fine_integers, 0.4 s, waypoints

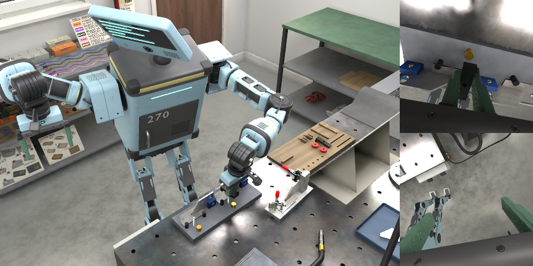R 337 -482 425, 0 0 -100, 0 -100 0, 110. L 468 71 92, -18 -4 -98, 20 -98 0, 19. Base. Camera 1329 -505 1125, -71 37 -59, 48 88 -2
33684,-48172,42538,-31412,-8,-2,11000,46802,7086,9155,30957,3078,-2916,1915,0,0,0

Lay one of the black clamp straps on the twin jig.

33662,-48169,42550,-31405,-6,-7,11000,46729,7126,8448,30947,3030,-2899,0,-2,-5,-1
